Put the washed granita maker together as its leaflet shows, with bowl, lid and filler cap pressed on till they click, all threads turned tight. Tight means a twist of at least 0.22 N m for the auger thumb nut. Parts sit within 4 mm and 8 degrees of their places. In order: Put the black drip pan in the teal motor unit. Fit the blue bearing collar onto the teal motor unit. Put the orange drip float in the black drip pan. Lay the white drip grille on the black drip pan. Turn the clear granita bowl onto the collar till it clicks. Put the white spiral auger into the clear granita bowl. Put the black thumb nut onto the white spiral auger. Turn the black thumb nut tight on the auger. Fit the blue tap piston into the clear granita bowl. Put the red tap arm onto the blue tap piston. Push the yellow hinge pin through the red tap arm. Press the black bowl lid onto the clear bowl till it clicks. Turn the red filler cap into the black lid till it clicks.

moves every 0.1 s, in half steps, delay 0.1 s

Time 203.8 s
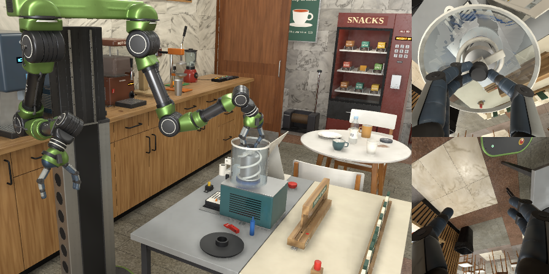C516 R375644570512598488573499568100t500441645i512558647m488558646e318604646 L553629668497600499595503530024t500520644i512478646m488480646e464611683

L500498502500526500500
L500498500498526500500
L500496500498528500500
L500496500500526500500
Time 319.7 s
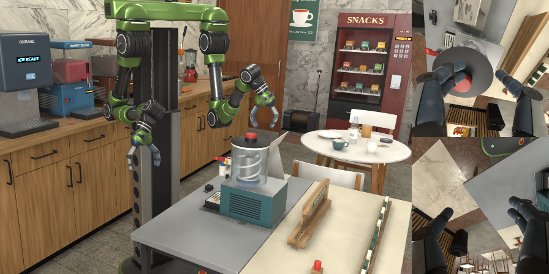C516 R439644637511598486581499559100t500441645i512558647m488558646e392604719 L567607678502600498595498469053t500536645i512466646m488466646e520615736

L595510578495464491500
L578508566495470491500
L561506550497476491500
L543506535499482494500
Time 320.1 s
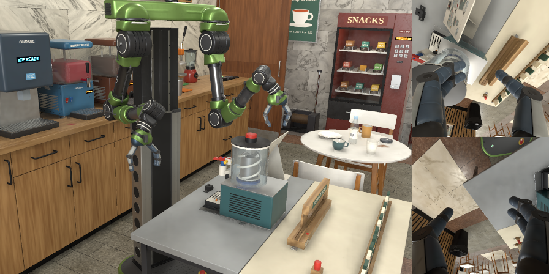C516 R439644637511598486581499559100t500441645i512558647m488558646e392604719 L586609693507600495599493493053t500536645i512466646m488466646e521615740

L525504522
hold
hold
hold
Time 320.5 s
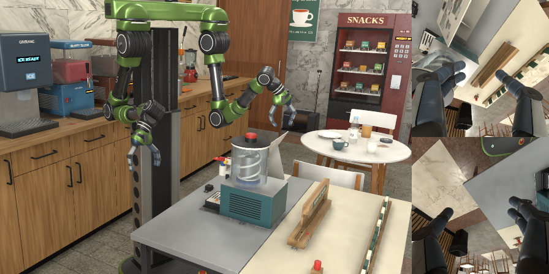C516 R439644637511598486581499559100t500441645i512558647m488558646e392604719 L592610698509599495600491501053t500536645i512466646m488466646e522616741

hold
hold
hold
hold
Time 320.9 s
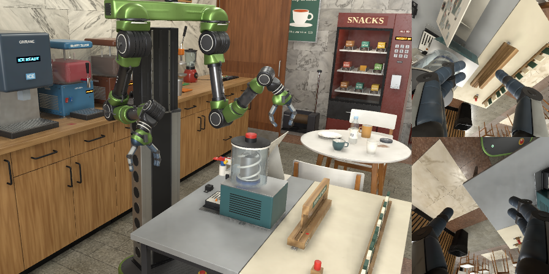C516 R439644637511598486581499559100t500441645i512558647m488558646e392604719 L592610698510599495600490501053t500536645i512466646m488466646e522616741

hold
hold
hold
hold
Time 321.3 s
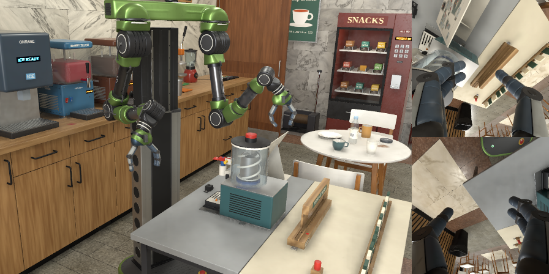C516 R439644637511598486581499559100t500441645i512558647m488558646e392604719 L592610698510599495600490501053t500536645i512466646m488466646e522616741

done
